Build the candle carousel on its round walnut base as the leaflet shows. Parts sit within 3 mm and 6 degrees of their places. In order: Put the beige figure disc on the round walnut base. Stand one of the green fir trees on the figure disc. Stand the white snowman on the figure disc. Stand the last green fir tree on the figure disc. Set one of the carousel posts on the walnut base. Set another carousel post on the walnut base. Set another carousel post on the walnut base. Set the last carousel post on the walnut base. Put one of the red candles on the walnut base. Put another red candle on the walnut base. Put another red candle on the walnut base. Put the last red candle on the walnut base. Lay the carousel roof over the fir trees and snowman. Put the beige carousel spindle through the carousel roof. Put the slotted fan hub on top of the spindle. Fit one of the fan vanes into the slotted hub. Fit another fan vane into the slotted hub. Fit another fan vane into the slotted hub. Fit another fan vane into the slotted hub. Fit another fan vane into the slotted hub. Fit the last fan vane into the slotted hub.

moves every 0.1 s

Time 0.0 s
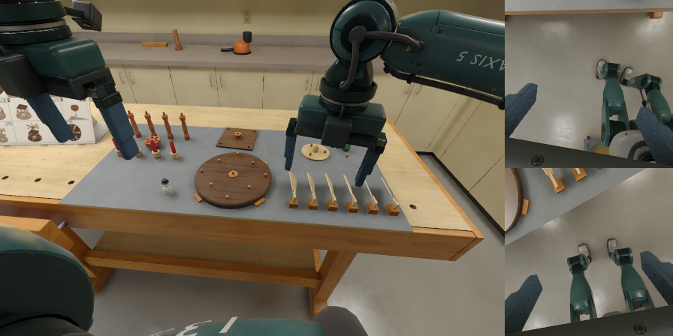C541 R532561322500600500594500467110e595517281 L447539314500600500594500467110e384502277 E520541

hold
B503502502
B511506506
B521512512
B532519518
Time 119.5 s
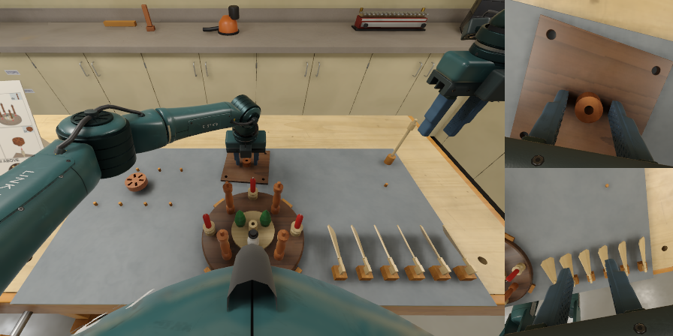C547 R584557330500600500600500500037e628520271 L495621375499598518600500501046e445549313 E500547

L500500500500500500460
L500500500500500500460
L500500500500500500464
hold
hold
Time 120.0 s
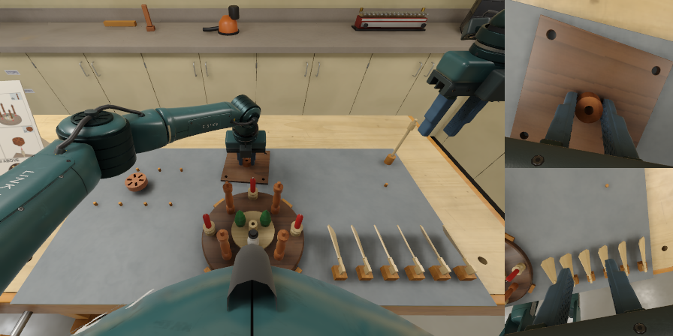C547 R584557330500600500600500500037e628520271 L495621375499598518600500501027e445549313 E500547

L500497500
L500491500
L500479499
L500466498
L500456496500499500500
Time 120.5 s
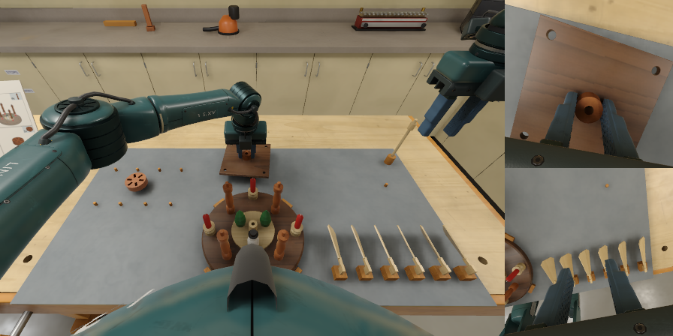C547 R584557330500600500600500500037e628520271 L496611374500598518600500501027e442545314 E500547

L500451491
L502450483
L502453475500499500500
L502460466
L503466459499498500500
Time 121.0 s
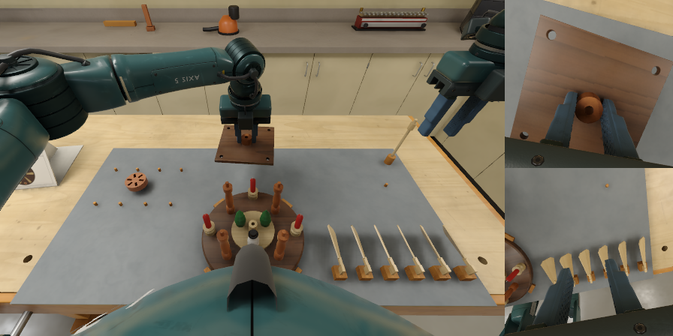C547 R584557330500600500600500500037e628520271 L497587361500598518600500503027e433531314 E500547

L504475454499498501500
L505482449499497501500
L504488447
L504493446499498500500
L504497446500497500500
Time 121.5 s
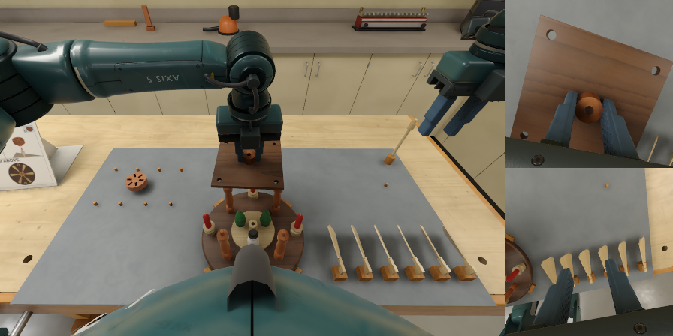C547 R584557330500600500600500500037e628520271 L499579334498598518600501507027e427525312 E500547

L505498446
L504501452499498500500e503494500
L504505462
L503509476499499500500
L502513487
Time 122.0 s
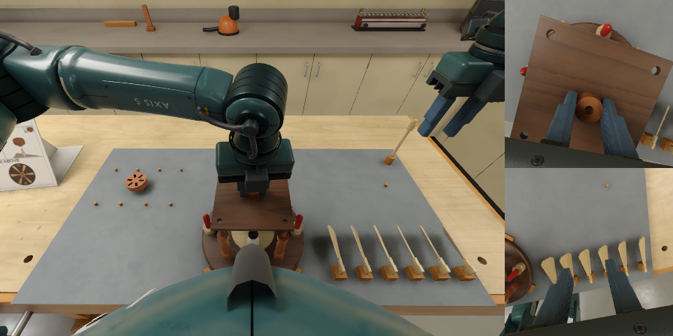C547 R584557330500600500600500500037e628520271 L501581315497598518600501510027e428524312 E500547

L500511496
L500506499
hold
hold
hold
L500503500500500499500
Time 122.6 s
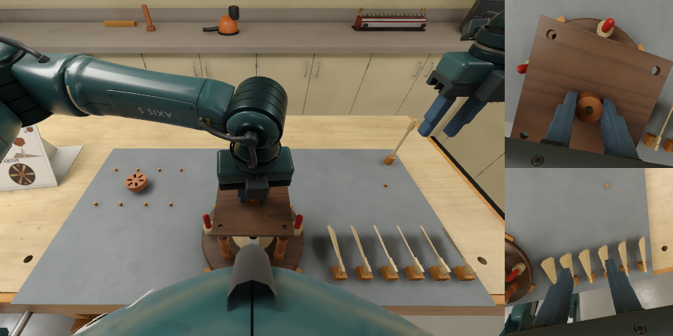C547 R584557330500600500600500500037e628520271 L501584314497598518600501510027e429525313 E500547

L500508500
L500511500
L500511500
L500510500
L500508500
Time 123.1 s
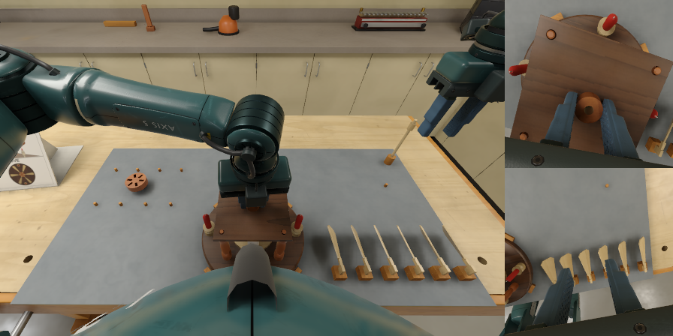C547 R584557330500600500600500500037e628520271 L501589314498598518600500510027e428528313 E500547

L500504500
hold
L500501500
hold
L500501500500499500513
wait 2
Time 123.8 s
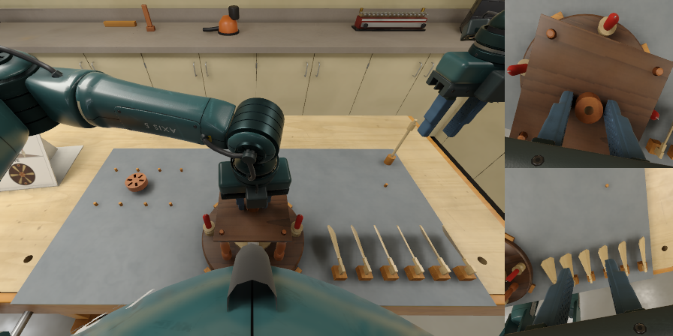C547 R584557330500600500600500500037e628520271 L501590314498598518599500511040e429529313 E500547

hold
R500499500 L500499500
R501494501 L500494500
R502489503500500500497 L500487500
R506490510501502500500 L497476501
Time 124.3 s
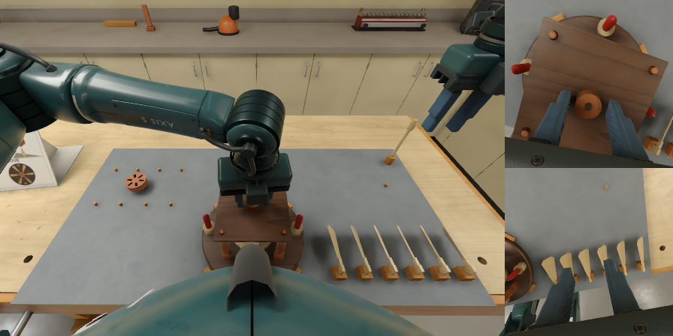C547 R585554331500600500600500500034e627519271 L501586314498598518599500511040e428528313 E500547

R511495518502504500500 L491469502500501500500
R517505528503506500500 L476472505499501500500
R522515536504508499500 L462479508497501500500
R525520540505509499500 L453482510497502499500
R526521542505509499500 L450483511497502500500
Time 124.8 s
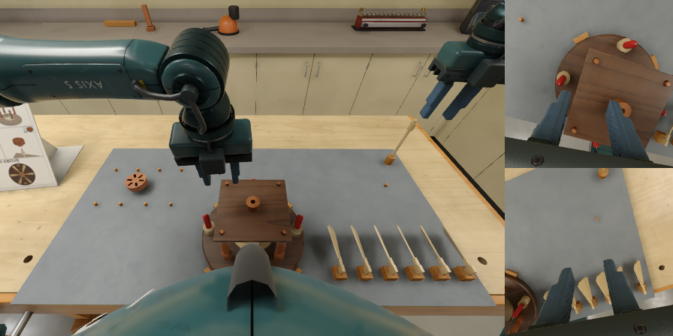C547 R596560348501600506599500487034e625520276 L484573318500599515600499508040e412523307 E500547

R528521543505509499500e490502516 L449483511497501500500
R528521543505509499500 L450484511496502500500
R528521543506509498500 L449484511496502501500
R526521542506509498500 L449483511497501501500e467497470
R523522535505508499500 L449483511497501500500
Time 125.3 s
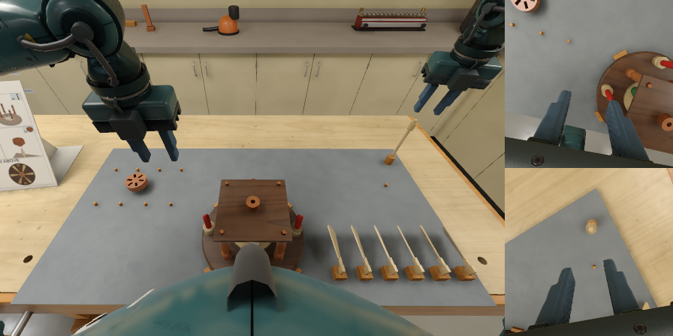C547 R610571371504599514596500470034e618522287 L457564323500600508600499505040e390523291 E500547

R518522527503506499500 L449484511497502500500
R510519515502503499500 L449484511497502501500
R503515507 L449483511497501501500
R501509501 L450484510497501500500
L452485510497502500500
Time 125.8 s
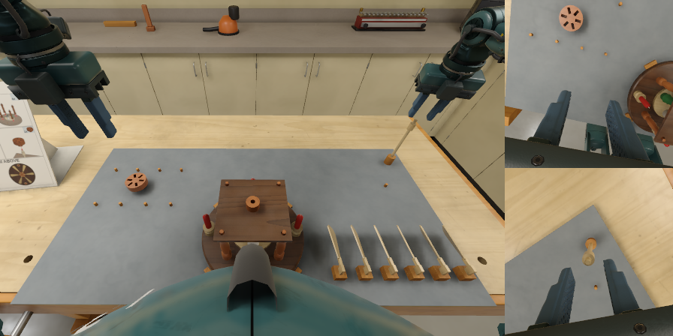C547 R614579376505599516594500467034e614526292 L429556329502600503600498502040e379524278 E500547

L460491509497502501500
L472499507
L485507504499500501500
L494511501
L498508500
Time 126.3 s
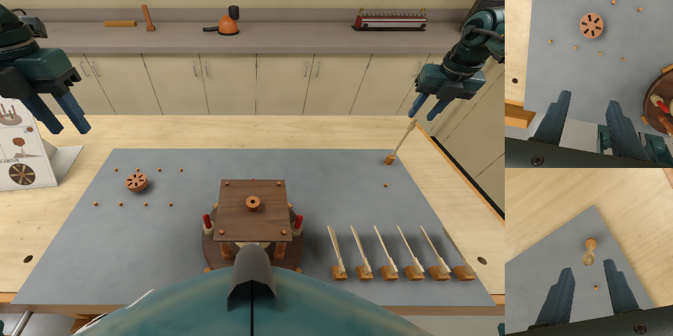C547 R613579376505599516594500467034e614526292 L419557331501600500600499501040e377526274 E500547

hold
hold
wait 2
R500506502
R500514503500501500500
R501524505
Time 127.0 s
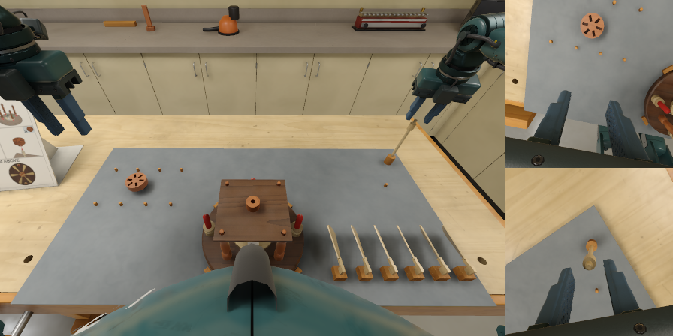C547 R613581377505599516594501466034e613527293 L419557331501600500600499501040e377526274 E500547

R502531505
R502527504
R501518503
R500508502
hold
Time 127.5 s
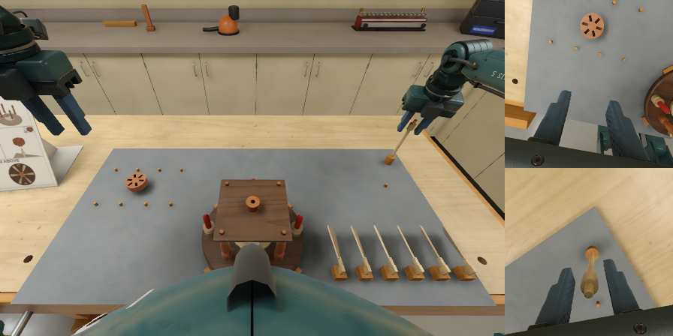C547 R614593379505599516594501466034e611532295 L419557331501600500600499501040e377526273 E500547

hold
R501500500500500499467
hold
R500500500500500500500
hold
hold
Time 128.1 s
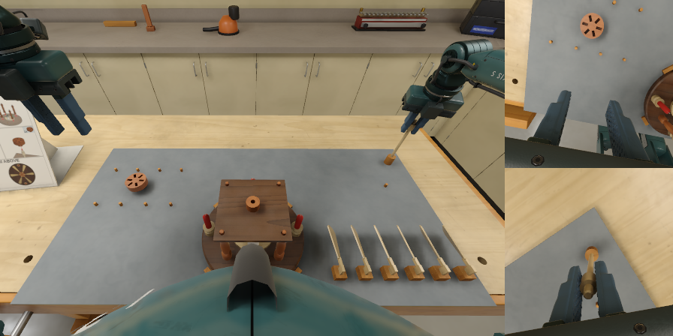C547 R614593379506598516594500466015e611532295 L419557331501600500600499501040e377526273 E500547

hold
R500499500
R500493500
R500486500
R499475499
R497468498
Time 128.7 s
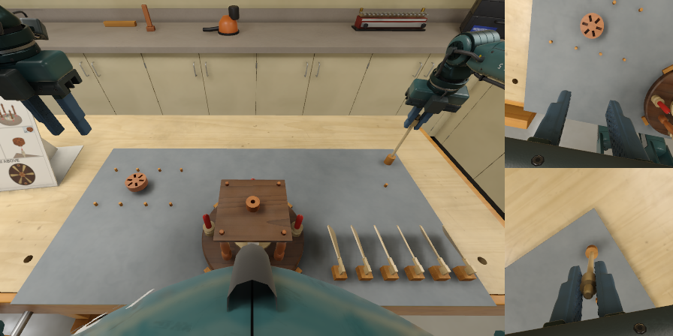C547 R614587379506598516594500466015e612530295 L419557331501600500600499501040e377526273 E500547

R488468493500499500500
R476474487500498500500
R465480480500497500500
R457485475500496500500e512487484
R453487473500495500500e509490488
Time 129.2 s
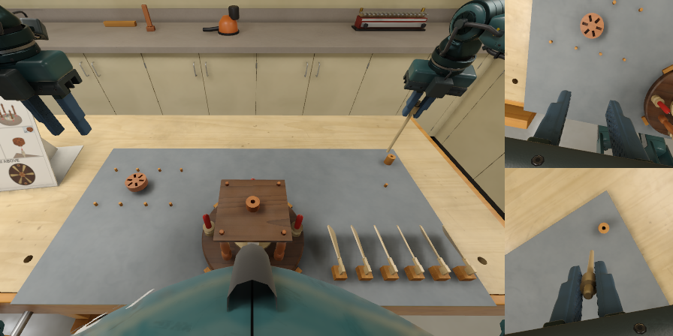C547 R600574371506598517595500470015e617523289 L419557331501600500600499501040e377526273 E500547

R452488473499495501500e505492492
R452488473499496501500
R452487472499496501500
R452487472499496501500 L500500500
R452487473499496500500
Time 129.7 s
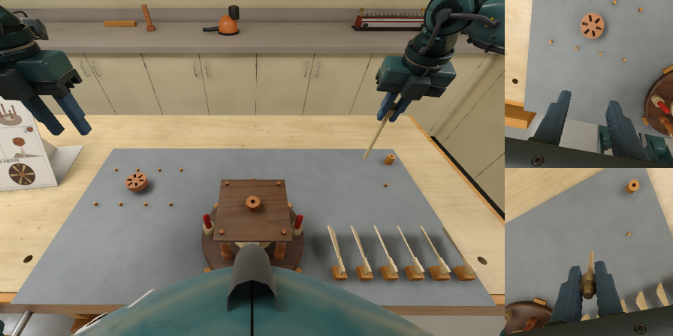C547 R575567356504598517597500478015e618519286 L419557331501600500600499501040e377526274 E500547

R451487473499496500500
R451487473500495501500
R452488473500495501500e486487510
R453487473499496500500e483484512 Le500496499
R452487473499496500500e479484514
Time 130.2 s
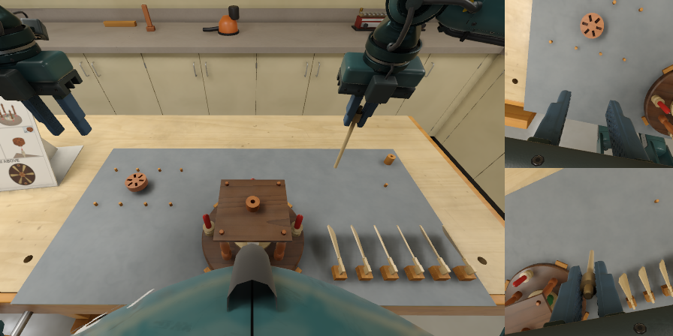C547 R550560341503598517599499485015e611513291 L419557331501600500600499501040e377526273 E500547

R452487473500496500500
R453487473500495501500
R452487473500495501500
R452487473500496500500
R452487473499496500500e464481512
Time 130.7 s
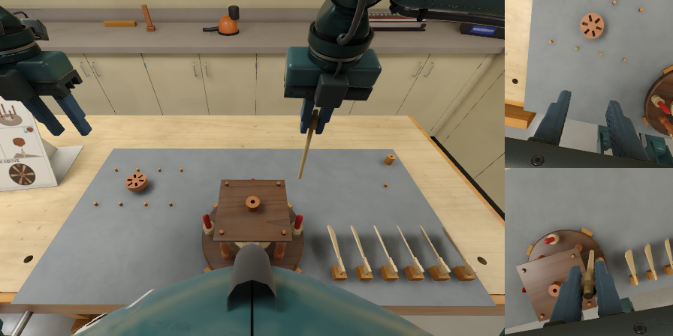C547 R524553327502598518600499493015e596505299 L419557331501600500600499501040e376525273 E500547

R453487473499496500500
R456488475500496501500
R463494479500496501500
R473501485
R485508492
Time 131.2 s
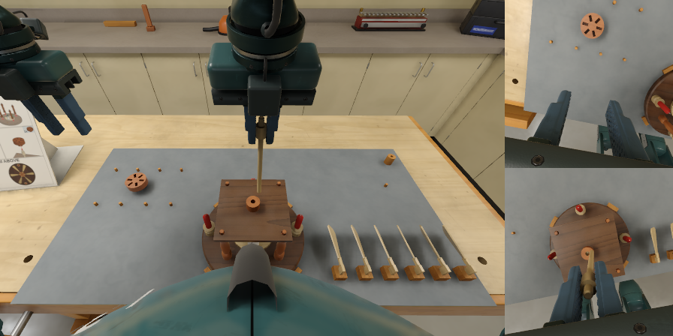C547 R504549314501598517600499500015e579498303 L419557331501600500600499501040e377525273 E500547

R494511497500499500500
R499509499
hold
R500500500
hold
R500500500
